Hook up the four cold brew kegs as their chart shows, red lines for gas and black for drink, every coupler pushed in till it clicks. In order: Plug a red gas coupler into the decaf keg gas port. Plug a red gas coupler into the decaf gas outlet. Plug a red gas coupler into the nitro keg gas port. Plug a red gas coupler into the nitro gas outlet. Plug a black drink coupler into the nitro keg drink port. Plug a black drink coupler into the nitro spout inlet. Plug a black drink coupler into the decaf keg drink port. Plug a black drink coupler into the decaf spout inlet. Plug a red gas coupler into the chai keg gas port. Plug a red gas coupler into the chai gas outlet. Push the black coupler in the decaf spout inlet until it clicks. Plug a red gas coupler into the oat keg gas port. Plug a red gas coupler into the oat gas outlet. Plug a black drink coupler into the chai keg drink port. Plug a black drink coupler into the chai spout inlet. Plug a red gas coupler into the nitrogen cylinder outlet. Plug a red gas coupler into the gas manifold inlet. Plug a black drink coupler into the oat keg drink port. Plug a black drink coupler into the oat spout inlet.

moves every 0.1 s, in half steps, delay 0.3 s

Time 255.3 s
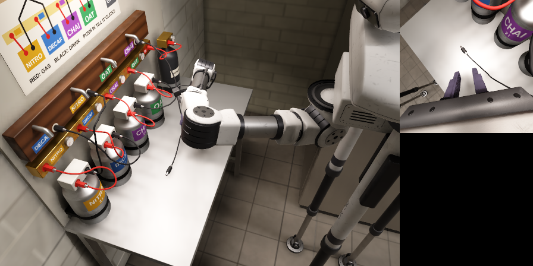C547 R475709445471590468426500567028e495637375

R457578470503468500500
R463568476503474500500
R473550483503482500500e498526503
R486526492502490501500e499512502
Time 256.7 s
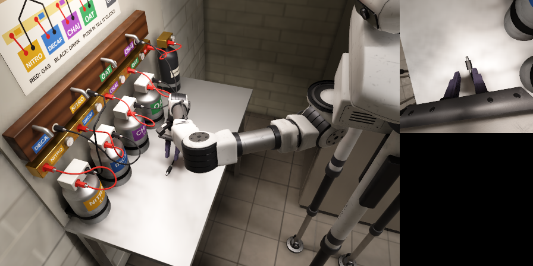C547 R462733433485591462407500537028e494652373

R490544486
R494534488
R497518493
R500508497
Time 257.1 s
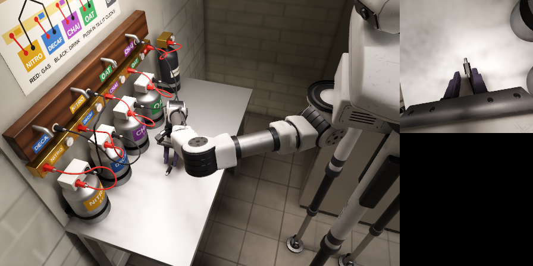C547 R460744431486591462406500533028e493658373

Re500496500
R500500500500500500472
hold
R500500500
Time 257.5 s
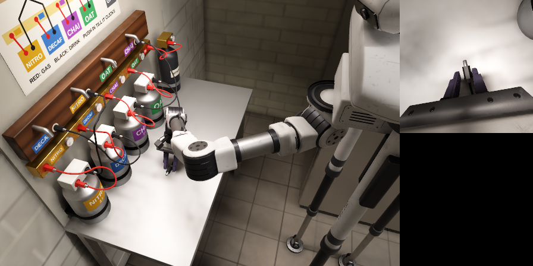C547 R459747430486591462406500533028e494660373

hold
hold
hold
hold
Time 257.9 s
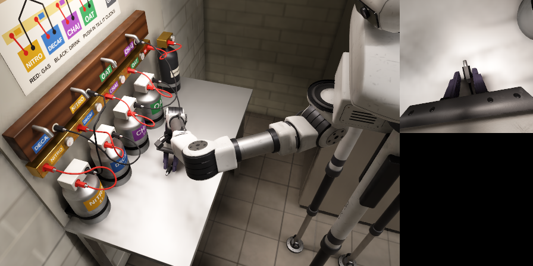C547 R459747430486591462406500533024e494659373

hold
R511476505500504500500
R524452512500508500500e499466494
R533428519500514500500e502450494
R538420522498520499500
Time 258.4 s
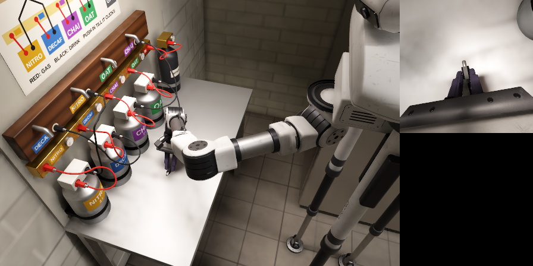C547 R460746430486591462406500534017e494659372

R540414530498526499500
R541412536498532499500
R539408542500534500500e504440508
R539408542501536498500
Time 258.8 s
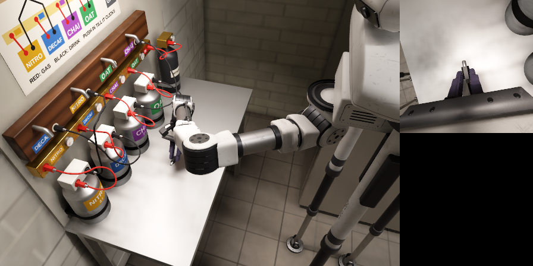C547 R467730434481591464411500546017e494649371

R541408543501536498500
R539410542498536499500
R533408540498536499500e508448513
R521406539500538500500e511446508
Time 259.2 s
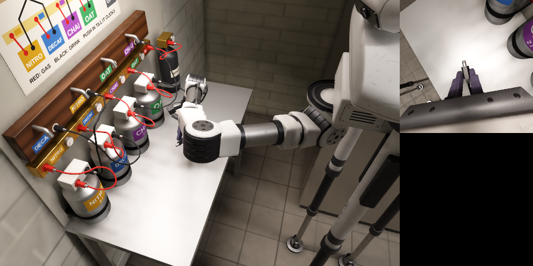C547 R475712443473592470426500567017e495638372

R503404534500538500500e514450500
R485406531500540500500e514462498
R464408526498538499500e513468495
R448412522500538500500e513474492
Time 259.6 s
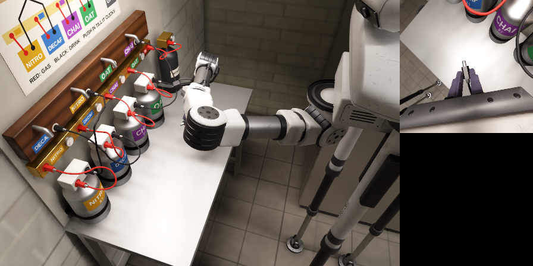C547 R479693450466591478446500584017e497628374

R437416517499536502500e511478491
R431418515499536502500e509484491
R428420515499536502500e506488495
R427424517500536500500e503490502
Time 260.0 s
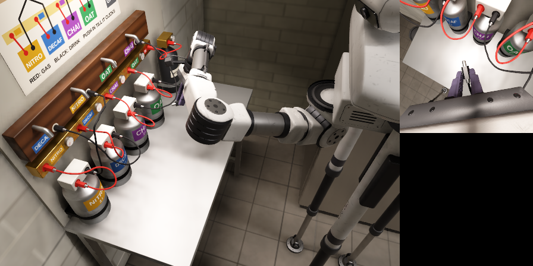C547 R470675455462592488470500595017e500622372

R425434520500536500500e499494512
R422442524499536502500e495496521
R422456528499534502500
R421466532499534502500
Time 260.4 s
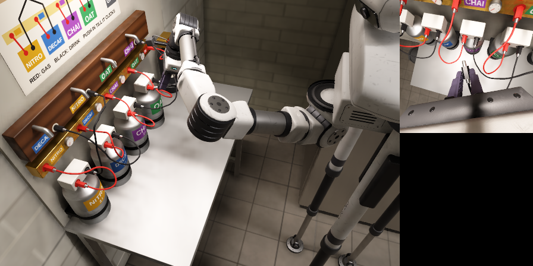C547 R456660458460592498494500600017e500620373

R420480537500532500500
R422488538502530501500
R433494533500526503500e487512542
R446496525500520503500e491506537
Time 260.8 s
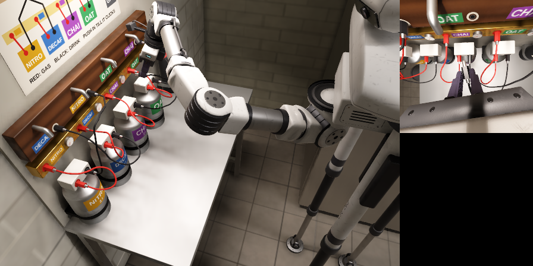C547 R440653464461592507518500598017e498622381

R468496517499512502500e496500527
hold
R499500502
hold
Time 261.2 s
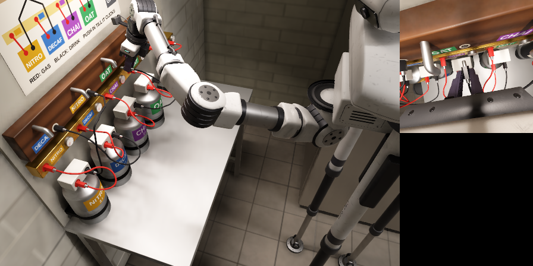C547 R429652470462592512532500595017e496624388

hold
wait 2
R490498510
R482498519
R479500519
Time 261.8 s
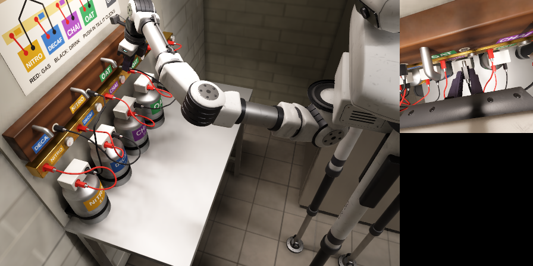C547 R429652470461591512532501595017e496624389

R481500509
R489500502
hold
R499500502
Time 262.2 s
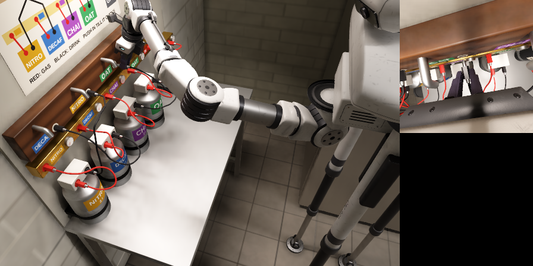C547 R425651473462592512532501595017e495624394

hold
hold
R494500501
R488500504
